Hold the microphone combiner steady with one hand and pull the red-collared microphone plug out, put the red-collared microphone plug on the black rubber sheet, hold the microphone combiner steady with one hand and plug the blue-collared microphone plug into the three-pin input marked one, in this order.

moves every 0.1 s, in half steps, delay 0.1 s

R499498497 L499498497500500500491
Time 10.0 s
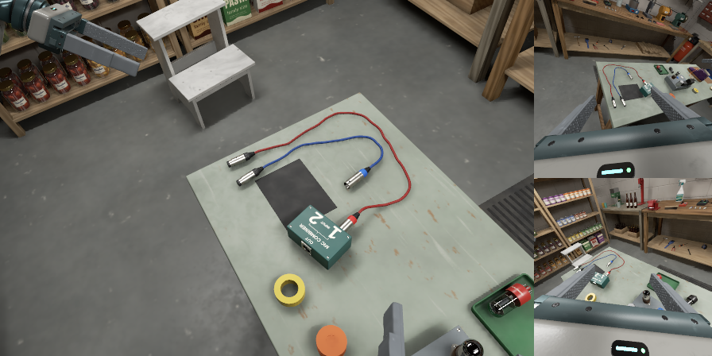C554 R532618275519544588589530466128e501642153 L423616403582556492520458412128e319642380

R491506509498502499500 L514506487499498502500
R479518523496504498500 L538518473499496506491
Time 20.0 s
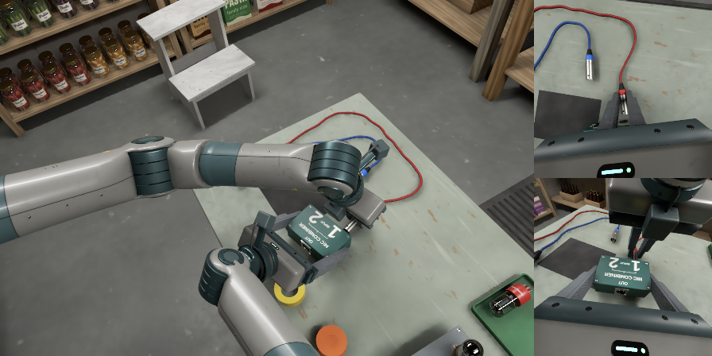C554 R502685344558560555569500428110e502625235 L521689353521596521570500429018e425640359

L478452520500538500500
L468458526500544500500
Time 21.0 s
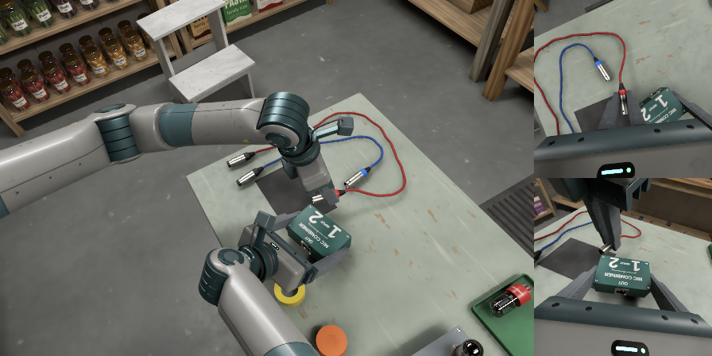C554 R502685344558560555569500428110e502625234 L507680363529596506520501402018e406635377

L445504529497550501500
L446510528497550501500
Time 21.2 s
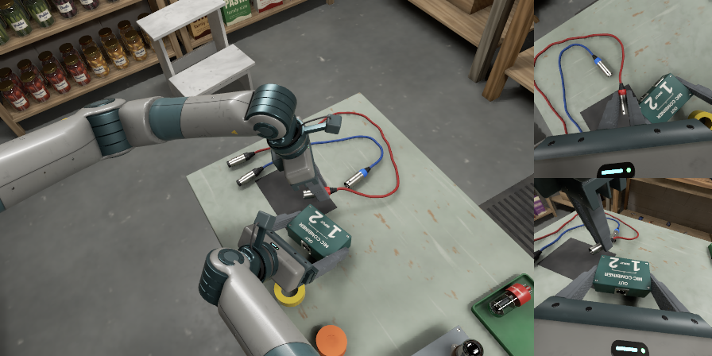C554 R502685344558560555569500428110e502625234 L502681366529596502506501400018e401634380

L449522522500548500500
L455530516500546500500
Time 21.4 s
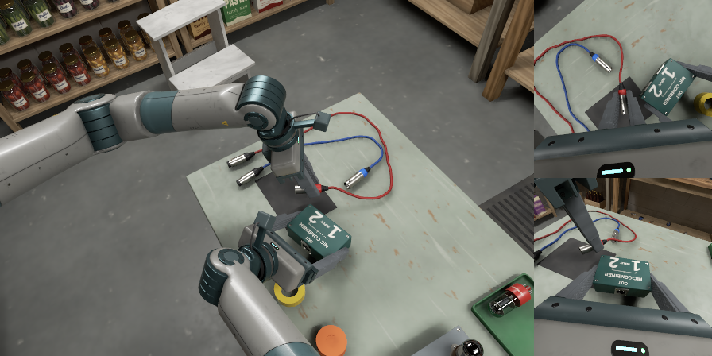C554 R502685344558560555569500428110e502625234 L498681369529596498492500400018e396633383

L465534510500536500500
L478532504500524500500
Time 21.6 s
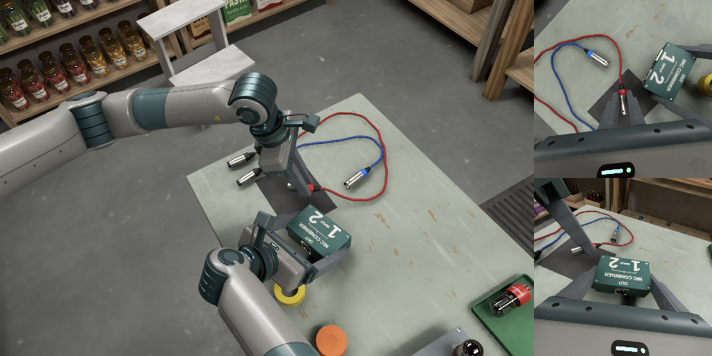C554 R502685344558560555569500428110e502625234 L494684370529596494479500402018e392633385

L487522500
hold
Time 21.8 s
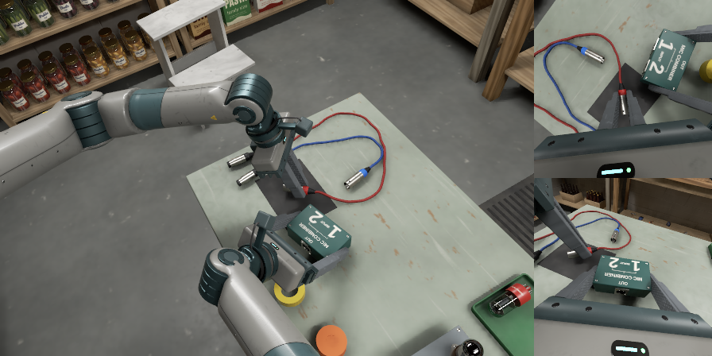C554 R502685344558560555569500428110e503625234 L492686371528596491471500404018e389634385

hold
hold
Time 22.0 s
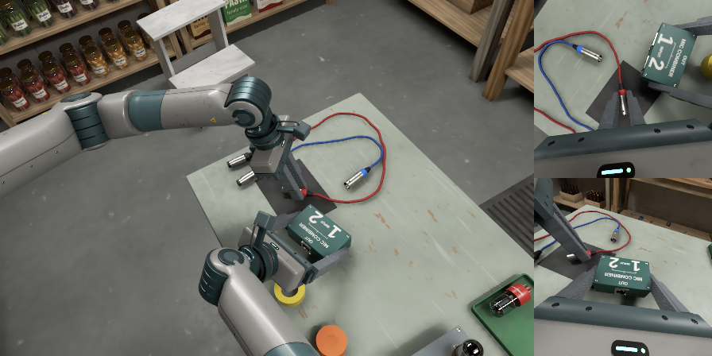C554 R502685344558560555569500428110e503625234 L492688371528596491469500405018e389634385

hold
L499498497500500500518
hold
